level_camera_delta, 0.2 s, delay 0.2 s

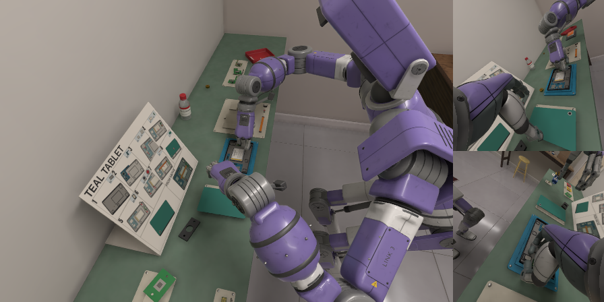R 72 696 709, 11 98 17, -27 20 -94, 7, tips 18 30 106, 18 62 108, 7 43 72, -10 40 64. L -12 592 432, -11 97 22, 44 25 -86, 83, tips 15 3 124, 21 -96 126, 4 -96 125, -12 -96 122. Base. Camera 714, -2 72 69, 100 2 0

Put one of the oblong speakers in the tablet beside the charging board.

R530485588492498505499t500501500i499501500m499500502r500500501 L500500500500500500501t499501500m500500500r500500500 B500500500
